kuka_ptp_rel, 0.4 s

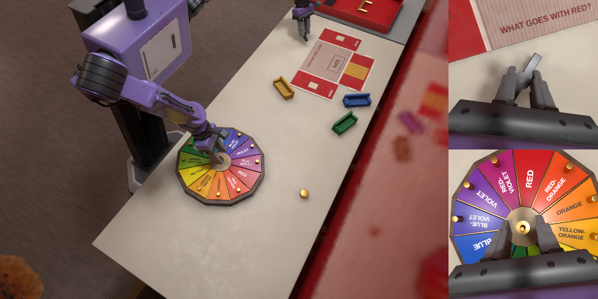R joints 139 21 26 133 51 34 94, 440 -130 82, 43 12 -90, 27 -96 0, 41. L joints 143 95 21 57 99 76 -92, 408 713 49, 39 -19 -90, -42 -91 1, 26. Torso joints 713. Base. Camera 755 -628 1029, -28 47 -84, 85 52 0

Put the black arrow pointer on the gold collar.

R: PTP_REL {A1 10.96, A2 5.16, A3 -10.85, A4 -0.16, A5 17.79, A6 -2.17, A7 -14.71}
L: PTP_REL {A1 -1.19, A2 4.97, A3 12.10, A4 19.53, A5 -17.43, A6 3.63, A7 24.69}
L: GRIP(16.5)
SET_torso({t1 -0.9})
